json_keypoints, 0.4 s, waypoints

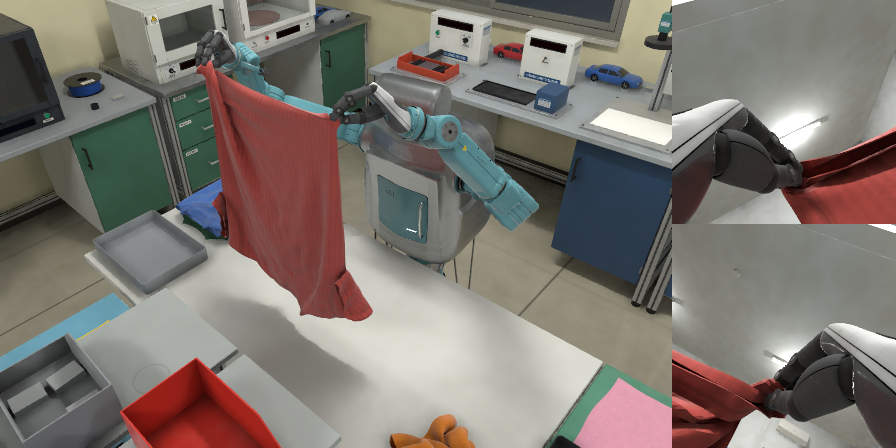R 621 -220 741, 89 42 -17, 16 7 99, 0, tips 16 39 125, 21 52 126, 4 46 125. L 621 208 739, 87 -46 -18, -16 8 -98, 0, tips 14 -40 125, 21 -45 124, 5 -51 125. Base. Camera 1291 887 1204, -55 -58 -60, -70 72 -4
{"right": {"points": [514.3, -270.2, 761.2, 619.6, -220.3, 730.7, 622.7, -218.9, 750.4], "thumb": [15.6, 38.7, 124.8], "index": [20.8, 51.6, 125.8], "middle": [4.4, 45.9, 125.1]}, "left": {"points": [517.0, 263.7, 760.2, 619.8, 209.1, 729.3, 622.9, 207.6, 749.0], "thumb": [13.9, -40.1, 125.2], "index": [20.7, -45.3, 123.9], "middle": [5.3, -50.9, 125.3]}, "base": [0.0, 0.0, 0.000]}

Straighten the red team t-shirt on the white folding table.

{"right": {"points": [514.4, -270.4, 761.2, 619.6, -220.4, 730.8, 622.7, -219.0, 750.5], "thumb": [19.5, 71.7, 108.5], "index": [19.2, 29.7, 115.0], "middle": [5.6, 36.7, 118.9]}, "left": {"points": [517.0, 263.7, 760.1, 619.8, 209.2, 729.3, 623.0, 207.6, 748.9], "thumb": [18.9, -74.3, 108.5], "index": [18.5, -28.4, 115.3], "middle": [5.0, -39.9, 119.5]}}
